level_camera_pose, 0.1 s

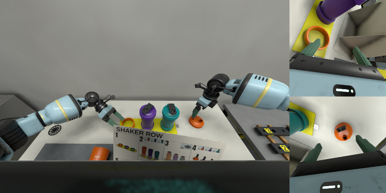R 335 478 355, 0 100 -1, 81 1 59, 110. L -144 513 294, 74 57 -37, 3 -57 -82, 106. Base. Camera 615, 0 71 71, 100 0 0
R584620339500600499581501559110 L464628324574557463503443418106 B500500500

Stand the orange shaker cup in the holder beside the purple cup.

R590626339500600500573500569110 L456628314559572463534437430106
